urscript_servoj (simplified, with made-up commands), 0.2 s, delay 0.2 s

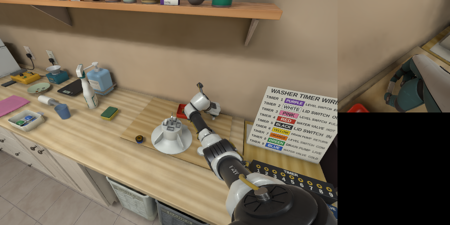R joints 35 32 48 -19 -71 118, 506 -666 943, 43 -25 -87, -50 -87 0, 11, tips 15 27 124, 15 63 125, 6 43 71, -10 40 64, -21 39 57. Torso joints 424. Base. Head -35 40. Camera 64 -55 1537, 62 -44 -65, -57 -82 0
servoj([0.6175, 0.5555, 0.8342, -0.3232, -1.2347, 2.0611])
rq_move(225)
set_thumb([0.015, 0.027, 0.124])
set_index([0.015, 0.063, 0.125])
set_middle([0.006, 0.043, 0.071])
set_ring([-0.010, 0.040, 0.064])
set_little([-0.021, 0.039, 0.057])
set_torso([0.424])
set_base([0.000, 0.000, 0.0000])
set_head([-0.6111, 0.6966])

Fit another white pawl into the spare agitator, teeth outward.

servoj([0.3576, 0.7011, 1.2850, 0.0294, -1.1689, 1.6997])
rq_move(255)
set_thumb([0.016, 0.038, 0.121])
set_index([0.016, 0.054, 0.122])
set_middle([0.007, 0.043, 0.067])
set_ring([-0.010, 0.040, 0.059])
set_little([-0.021, 0.040, 0.054])
set_base([0.000, 0.000, -0.0004])
